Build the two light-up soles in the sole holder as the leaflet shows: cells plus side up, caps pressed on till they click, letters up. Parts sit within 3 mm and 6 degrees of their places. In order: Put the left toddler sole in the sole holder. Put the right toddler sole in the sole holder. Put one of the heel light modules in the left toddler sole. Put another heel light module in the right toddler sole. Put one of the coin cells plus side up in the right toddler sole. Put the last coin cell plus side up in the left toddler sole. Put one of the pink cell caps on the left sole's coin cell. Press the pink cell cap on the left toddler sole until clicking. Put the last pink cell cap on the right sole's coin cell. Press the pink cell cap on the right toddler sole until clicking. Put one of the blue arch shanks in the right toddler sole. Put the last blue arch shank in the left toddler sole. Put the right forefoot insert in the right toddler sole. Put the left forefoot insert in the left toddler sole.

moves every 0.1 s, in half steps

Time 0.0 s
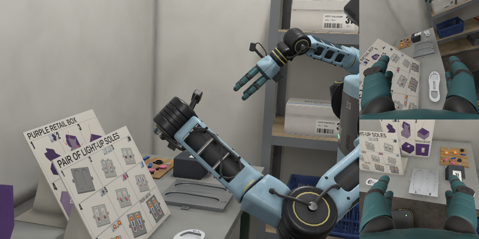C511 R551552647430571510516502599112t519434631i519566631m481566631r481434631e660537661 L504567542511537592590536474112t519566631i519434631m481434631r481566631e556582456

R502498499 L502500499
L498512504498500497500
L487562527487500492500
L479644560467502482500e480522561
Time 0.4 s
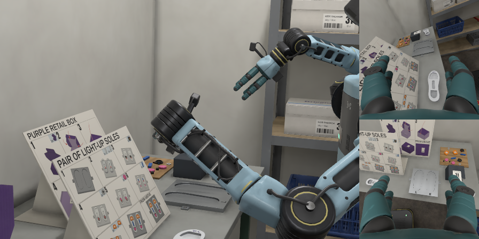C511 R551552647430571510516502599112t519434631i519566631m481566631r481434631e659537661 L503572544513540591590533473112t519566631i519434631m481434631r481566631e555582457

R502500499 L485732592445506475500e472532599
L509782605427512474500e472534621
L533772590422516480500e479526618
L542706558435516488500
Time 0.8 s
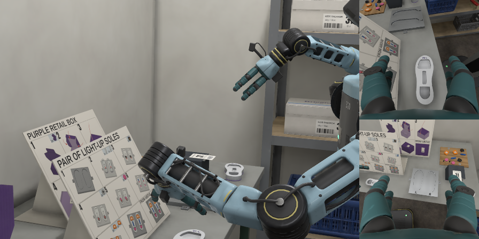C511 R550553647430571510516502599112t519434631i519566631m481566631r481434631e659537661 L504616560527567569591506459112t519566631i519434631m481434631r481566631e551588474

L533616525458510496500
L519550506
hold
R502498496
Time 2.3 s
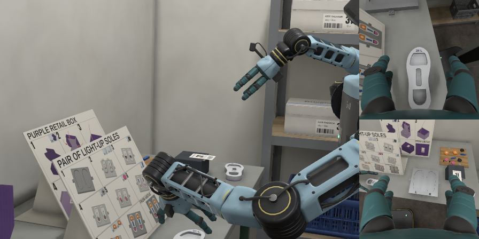C511 R551552647430571510516502599112t519434631i519566631m481566631r481434631e659537661 L507626561529575559590500455112t519566631i519434631m481434631r481566631e550589480

L502516499t500490500i500510500m500510500r500490500
L502534499t500488500i500512500m500512500r500488500
L502550499t500489500i500512500m500512500r500488500
L502554499501500502500t500489500i500511500m500511500r500489500
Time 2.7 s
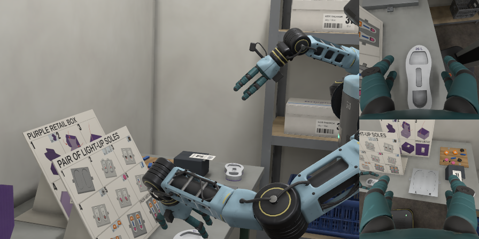C511 R551552647430571510516502599112t519434631i519566631m481566631r481434631e659537661 L507631562530575559590499455094t519555631i519444631m481444631r481556631e551590481

L500550500t500489500i500511500m500511500r500489500
L502542499t500489500i500511500m500511500r500489500
L502526499t500489500i500511500m500511500r500489500
Lt500489500i500511500m500511500r500489500
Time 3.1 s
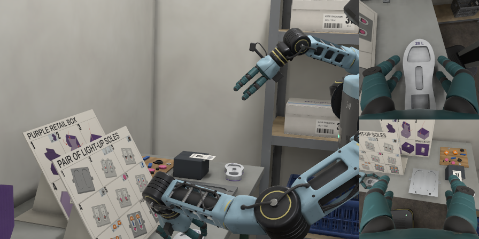C511 R551552647430571510516502599112t519434631i519566631m481566631r481434631e659537661 L507638562529575559590500455070t519542631i519456631m481456631r481544631e552592483

Lt500495500i500511500m500511500r500489500
Lt500497499i500506499m500506499r500494499
Lt500494499i500511499m500512499r500488499
Lt500488498i500516497m500519497r500481497
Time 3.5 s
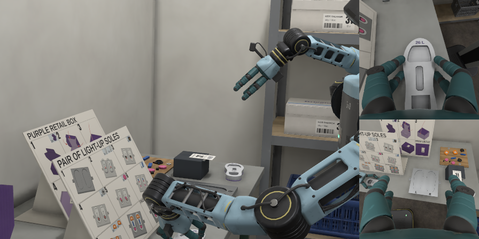C511 R551552647430571510516502599112t519434631i519566631m481566631r481434631e659537661 L507639562529575559590500456053t519535631i519466631m481462631r481538631e552592483

Lt500489498i500516497m500520497r500480497
Li500510498m500519497r500481497
Lt500506502i500490502m500505500r500495500
Lt500508502m500506500r500494500
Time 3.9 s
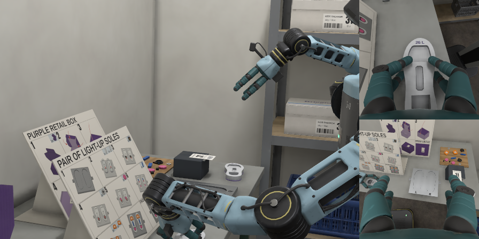C511 R551552647430571510516502599112t519434631i519566631m481566631r481434631e659537661 L507639562529575559590500456031t519526629i519479629m481462631r481537631e552592483

L500494497i500488502m500507500
L500488497m500509499r500492499
L500478497i500498500r500491499
L503472498m500510499r500490499
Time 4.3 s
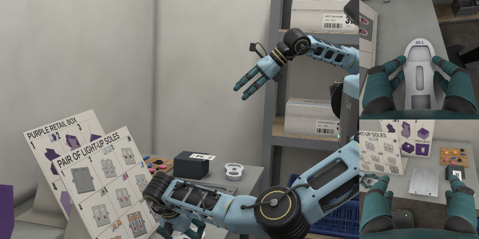C511 R551552647430571510516502599112t519434631i519566631m481566631r481434631e659537661 L507637562529575559590500456049t519533631i519467631m481462631r481538631e552591483

L503468498m500511499r500489499
L503470498m500512499r500488499
L502478499m500513498r500487498
Lm500514498
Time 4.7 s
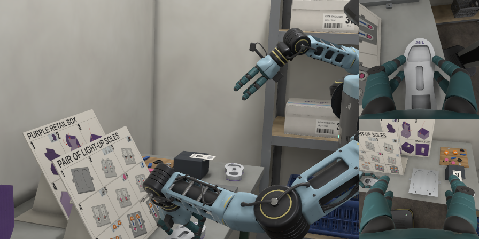C511 R551552647430571510516502599112t519434631i519566631m481566631r481434631e659537661 L507632562529575559590500456049t519533631i519467631m481462631r481538631e552591482

L502496499r500486498
Lm500515498r500485498
Lm500516498r500484498
Lr500483497
L503494498m500517497
L502486499m500518497r500482497
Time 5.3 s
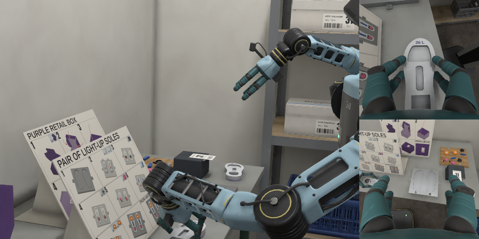C511 R551552647430571510516502599112t519434631i519566631m481566631r481434631e659537661 L507632562529575559590500456049t519533631i519467631m481463631r481537631e551590482

L502480499m500519497r500481497
L500476497m500520497
L500480497r500480496
Lm500521496r500479496
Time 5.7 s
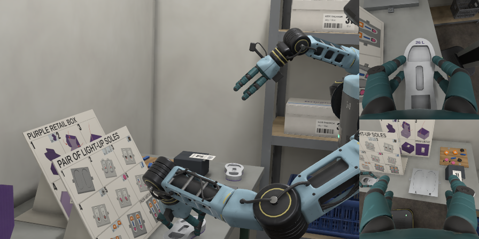C511 R551552647430571510516502599112t519434631i519566631m481566631r481434631e659537661 L507628562529575559590500456049t519533631i519467631m481463631r481537631e551590481

Lm500522496r500478496
L503496498m500523496r500478496
Lr500477496
Lm500524495r500476496
Lm500525495r500476495
Lr500475495
Lm500526494r500474495 B500498499
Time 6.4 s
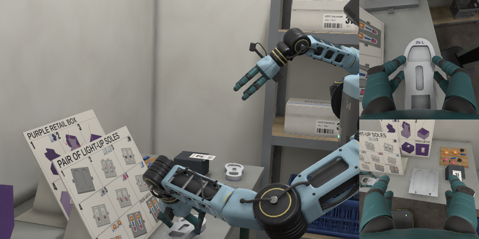C511 R551552647430571510516502599112t519434631i519566631m481566631r481434631e659537661 L507628562529575559590500456049t519533631i519467631m481463631r481537631e551590481

Lm500527494 B500496498
Lm500528494r500473494 B499495496
Lm500528493 B499494495
Lm500529493r500472494 B499492495
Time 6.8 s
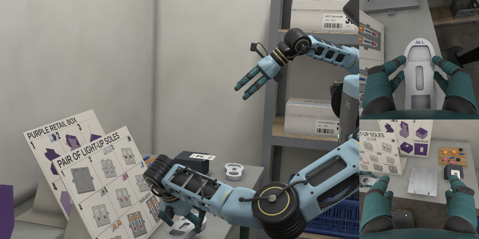C511 R552552649430571511517502598112t519434631i519566631m481566631r481434631e661537663 L508628565530575559589500455049t519533631i519467631m481463631r481537631e551590484

Lm500530493r500471494 B499491495
Lr500471493 B499490494
Lm500531492r500470493 B499490493
Lr500469493 B499489493
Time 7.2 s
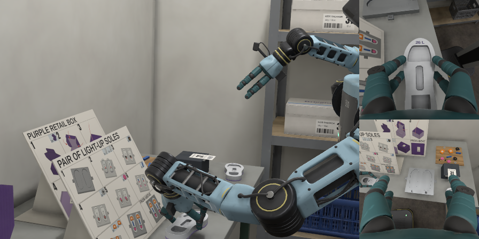C511 R555552655430571512519502598112t519434631i519566631m481566631r481434631e664537666 L509628571531575558588500453049t519533631i519467631m481463631r481537631e551590489

Lm500532492 B499489493
Lm500533491r500468492 B499489493
B499490493
Lm500534491r500467492 B499490494
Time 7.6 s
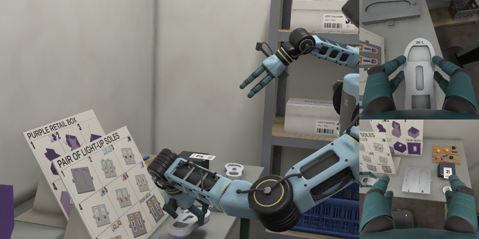C511 R558552660430571513521502598112t519434631i519566631m481566631r481434631e667537670 L511628577532575558587500451049t519533631i519467631m481463631r481537631e550590495

Lm500534490r500466491 B499491494
Lm500535490 B499492495
Lm500536490r500465491 B499494496
Lm500536489r500465490 B499495497
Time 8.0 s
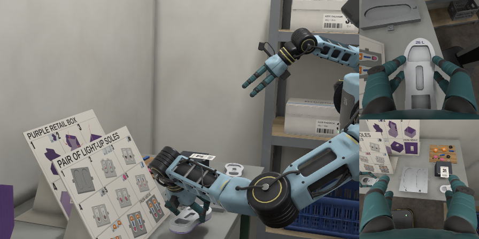C511 R560552665431571514522502597112t519434631i519566631m481566631r481434631e670537673 L512628582533575557587500450049t519533631i519467631m481463631r481537631e551590499

Lm500537489r500464490 B500497497
Lr500464489 B500498498
Lm500538488r500463489 B500495497
B498485491
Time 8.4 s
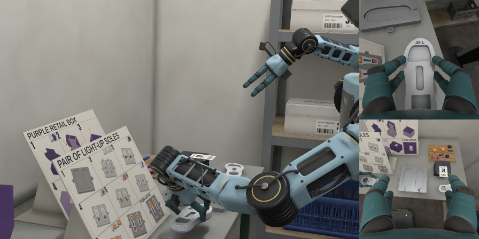C511 R561552666431571515523502597112t519434631i519566631m481566631r481434631e671537674 L512628584533575557586500450049t519533631i519467631m481463631r481537631e550590501

Lm500539488r500462488 B496471481
Lm500539487 B495459473
Lm500540487r500461488 B494454470
Lr500460487 B495458473
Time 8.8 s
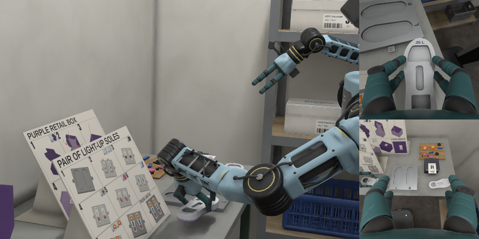C511 R574552685432571519529502596112t519434631i519566631m481566631r481434631e684537685 L519628607537575555583500444049t519533631i519467631m481464631r481537631e551590521

L500500497m500541486 B496469480
Lr500459486 B498485490
hold
Lm500542486
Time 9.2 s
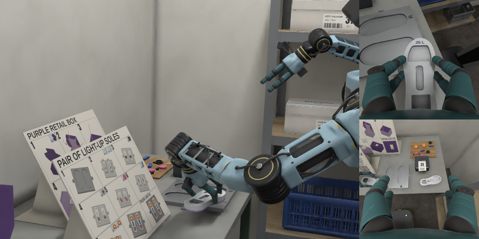C511 R581552696432570522533502594112t519434631i519566631m481566631r481434631e690537692 L524628619539576553581500441049t519533631i519467631m481464631r481536631e553590531

Lr500458486
hold
hold
hold
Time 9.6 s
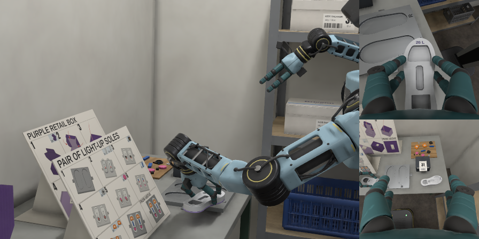C511 R581552695433571522533502594112t519434631i519566631m481566631r481434631e691537691 L523628619539575553581500441049t519533631i519467631m481464631r481537631e553590532

hold
hold
L499498504500488500500
L497498514500474500500
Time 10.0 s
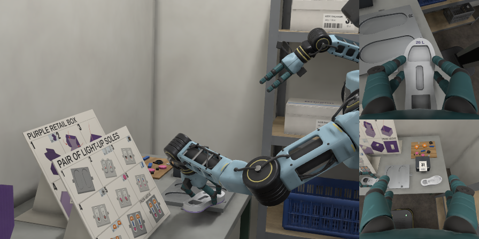C511 R581552695433571522533502594112t519434631i519566631m481566631r481434631e690537691 L523628619538575554581500442049t519533631i519467631m481464631r481537631e553590532

L495498520500462500500
L495498520500456500500
L493498521501452501500
L495498523501452501500
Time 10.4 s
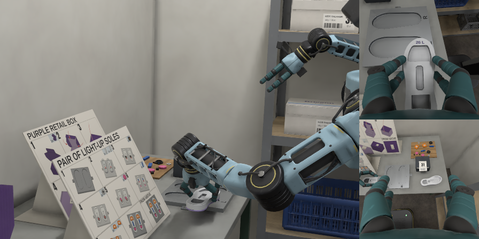C511 R581552695433571522533502594112t519434631i519566631m481566631r481434631e691537691 L522628623525576560593500462050t519533631i519467631m481464631r481537631e555592529

L493498524503452500500
L493500524501452499500
L493498524501452499500
L493498524500452500500
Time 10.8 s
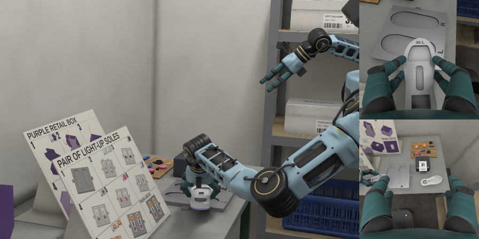C511 R581552695433571522533502594112t519434631i519566631m481566631r481434631e690537691 L520628627507575565599500490050t519533631i519467631m481464631r481536631e557595527

L493498524501452501500
L493498524501452501500
L495498526501452501500
L495498526501452501500
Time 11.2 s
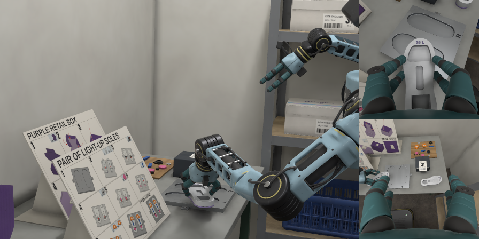C511 R581552695433571522533502594112t519434631i519566631m481566631r481434631e690537691 L518628632489575565598500517050t519533631i519467631m481464631r481537631e560598529

L495498526501452501500
L493498524500452500500e512510534
L493498524500452500500e512508539
L493498527500452500500e512506545
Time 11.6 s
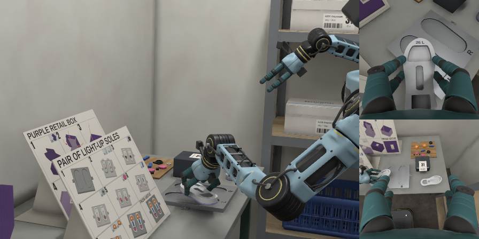C511 R581552695433571522533502594112t519434631i519566631m481566631r481434631e690537691 L516628636472575559590500544050t519533631i519467631m481464631r481537631e562600534

L493498527501452501500
L493500527501452501500
L492500526500452503500
L492502526499452501500
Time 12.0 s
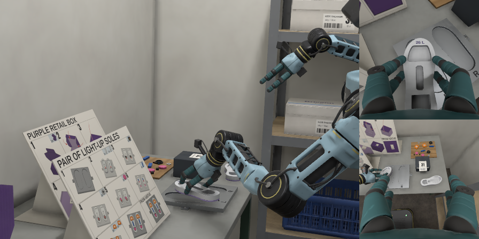C511 R581552695433571522533502594112t519434631i519566631m481566631r481434631e690537691 L514628641456575550575499567050t519533631i519467631m481464631r481536631e565601543

L493502527499452501500
L493504527500452500500
L493506527500452500500
L495510526500454500500
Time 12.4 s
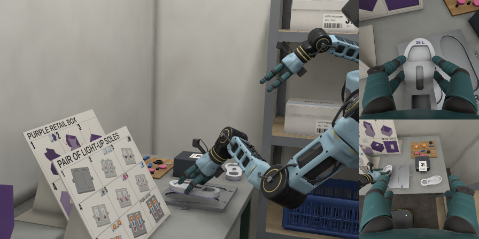C511 R581552695433571522533502594112t519434631i519566631m481566631r481434631e690537691 L512629645445575536554499584050t519533631i519467631m481464631r481536631e568600554

L496516521499460501500
L499522516499468501500
L499518507
hold
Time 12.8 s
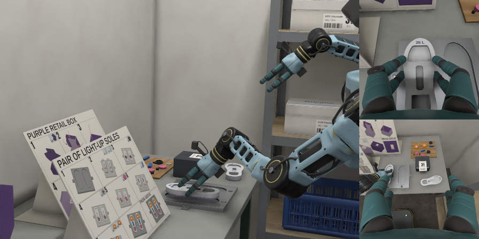C511 R581552695433571522533502594112t519434631i519566631m481566631r481434631e690537691 L511632649438575523536500593050t519533631i519467631m481464631r481537631e571597563

hold
hold
hold
hold
L501508499
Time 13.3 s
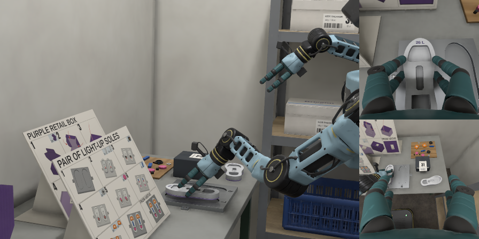C511 R581552695433571522533502594112t519434631i519566631m481566631r481434631e690537691 L511633649438575523535500594050t519533631i519467631m481464631r481537631e571596564

L501514499
L501516499
L501512499501500501500
L501508499
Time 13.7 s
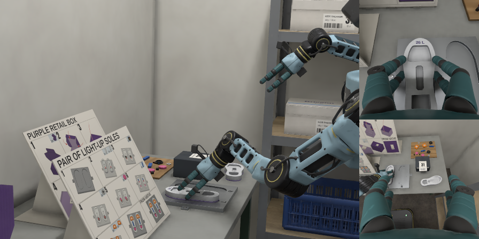C511 R581552695433571522533502594112t519434631i519566631m481566631r481434631e690537691 L511635649438575523535500594050t519533631i519467631m481464631r481537631e572597564

L503506497
hold
hold
L500500497
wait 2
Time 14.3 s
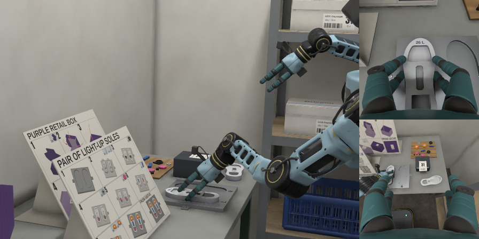C511 R581552695433571522533502594112t519434631i519566631m481566631r481434631e690537691 L511636649438575523535500594050t519533631i519467631m481464631r481537631e572597564

Lt500507500i500493500m500536489r500463489
Lt500518500i500482500m500526496r500474496
Lm500523497r500476497
Lm500521498r500479498
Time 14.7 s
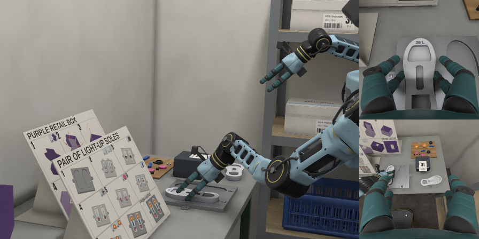C511 R581552695433571522533502594112t519434631i519566631m481566631r481434631e690537691 L511636649438575523535500594080t519549631i519453631m481463632r481537632e572597564

Lm500518498r500481498
Lm500516499r500484499
Lm500513499r500486499
Lm500511500r500489500
Lm500508500r500492500
Lm500505500r500494500
Lm500503500r500497500
Lm500500499r500499500
Lm500498499r500502499
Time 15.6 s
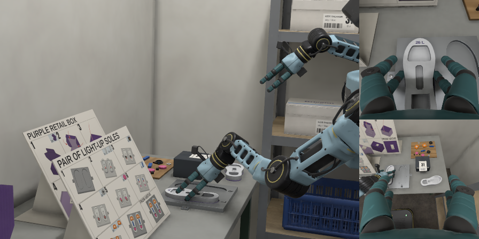C511 R581552695433571522533502594112t519434631i519566631m481566631r481434631e690537691 L511636649438575523535500594085t519551631i519450631m481461632r481538633e572597564

Lm500496499r500504499
Lm500494500r500507499
Lm500493500r500509499
Lm500491500r500510499
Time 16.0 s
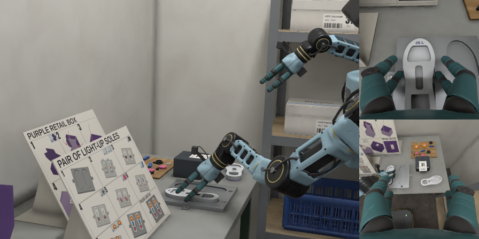C511 R581552695433571522533502594112t519434631i519566631m481566631r481434631e690537691 L511636649438575523535500594085t519551631i519450631m481457632r481544632e572597564

Lm500491499r500508499
Lm500492499
Lm500493499r500503500
Lm500495499
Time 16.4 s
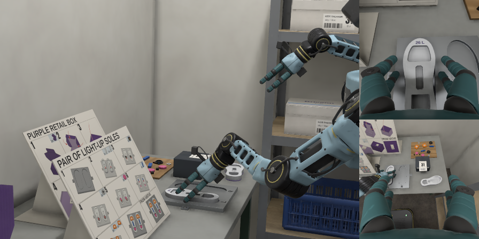C511 R581552695433571522533502594112t519434631i519566631m481566631r481434631e690537691 L511636649438575523535500594085t519551631i519450631m481448631r481551631e572597564

Lm500498499
Lm500501500
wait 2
L501480499m500501500e492492500
L501460496m500501500
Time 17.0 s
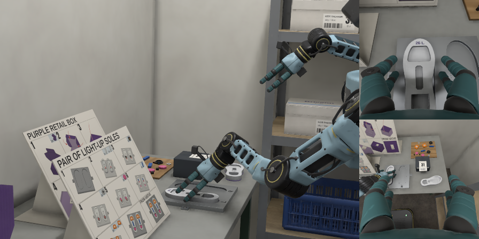C511 R581552695433571522533502594112t519434631i519566631m481566631r481434631e690537691 L511635649438575523535500594085t519551631i519450631m481448631r481551631e572597564

L503436489500502500500
L505424477501506501500
L512418450503514503500
L516416423503522506500e477530413
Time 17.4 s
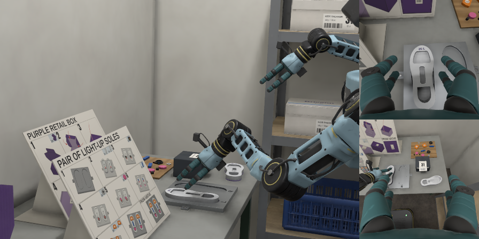C511 R581552695433571522533502594112t519434631i519566631m481566631r481434631e690537691 L512623644438574527539499592085t519551631i519449631m481449631r481551631e569598560

L522418401503530506500
L522420389501534507500
L522420387503534508500
L523420388504534507500e486508383
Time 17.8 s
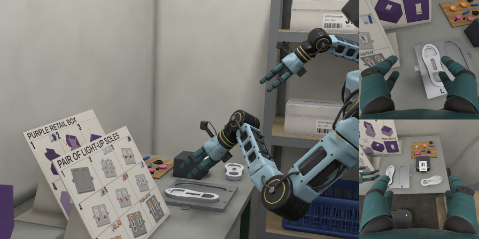C511 R581552695433571522533502595112t519434631i519566631m481566631r481434631e690537691 L516609627441570540556499583085t519551631i519449631m481449631r481551631e566603541

L523420388504534507500e489498383
L524420387504536507500e492490383
L524420387504536507500e497484385
L524420387506536506500
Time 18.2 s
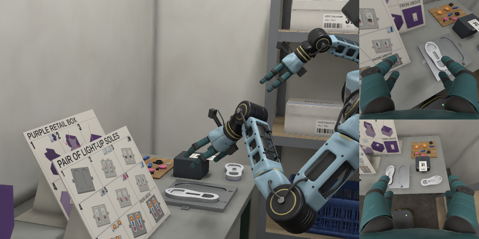C511 R581552695432571522533502594112t519434631i519566631m481566631r481434631e690537691 L520596609448566554572500570085t519551631i519449631m481449631r481551631e565602521

L523420388504534504500
L523420388504534504500
L523420388506536506500
L523420388507536504500
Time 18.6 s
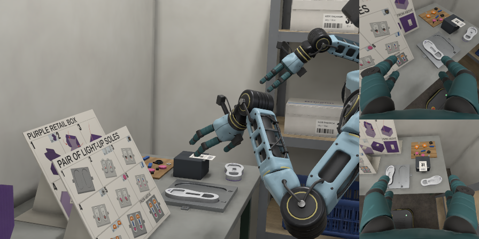C511 R581552695433571522533502594112t519434631i519566631m481566631r481434631e690537691 L524583591458563565584500554085t519551631i519449631m481449631r481551631e568598503

L523420388507536504500
L523418388507536504500
L522422392507534504500
L520428402507532501500
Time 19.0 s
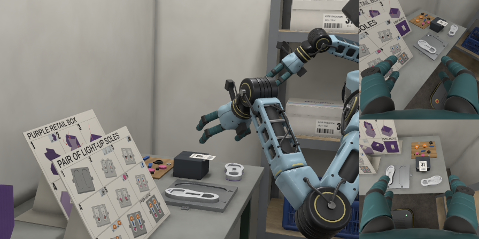C511 R581552695433571522533502594112t519434631i519566631m481566631r481434631e690537691 L528569573470559575593500537085t519551631i519449631m481449631r481551631e573593489

L516442421507526501500
L512456442504520501500
L508474466
hold
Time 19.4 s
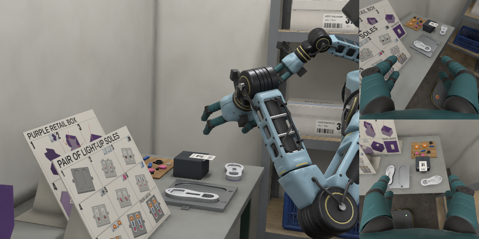C511 R581552695433571522533502594112t519434631i519566631m481566631r481434631e690537691 L530563564478557579596500527085t519551631i519449631m481449631r481551631e575591487

hold
hold
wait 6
R498500490494498503500
R491502477484496504500e494498503
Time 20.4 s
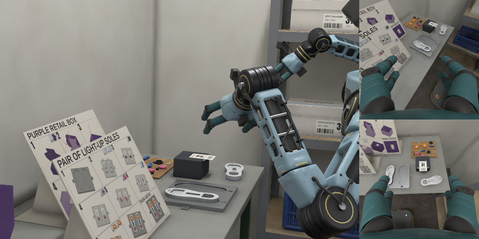C511 R581552694432571521533503595112t519434631i519566631m481566631r481434631e690537691 L530562563478557579596500526085t519551631i519449631m481449631r481551631e575591487

R483504461472492506500e493494504
R474502441458490509500e490492507
R467496423445488513500e487494510
R461486408431488516500e483490511
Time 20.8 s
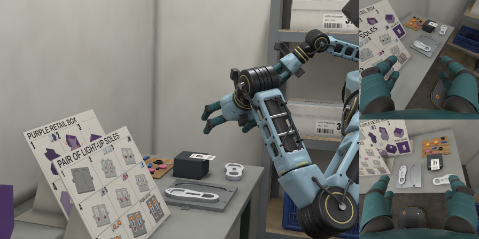C511 R577553686429570504528523593112t519434631i519566631m481566631r481434631e689536692 L530562564478557579596500526085t519551631i519449631m481449631r481551631e575591487

R457474401415490518500e480490514
R454456399400496519500e479492516
R450438406386502519500e476496519
R444418423374510517500e473496521
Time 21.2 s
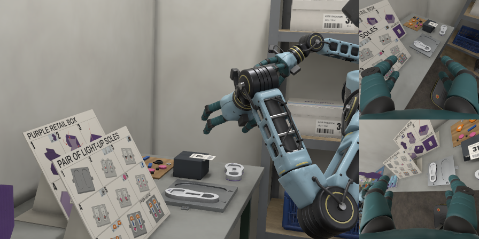C511 R569547668423555468520570569112t519434631i519566631m481566631r481434631e685534695 L530562563478557579596500526085t519551631i519449631m481449631r481551631e575591487

R437404453363520514500e471494521
R432400489354530508500e469498523
R424410535344542501500e466500523
R419434580339554490500e465506524 L503500500
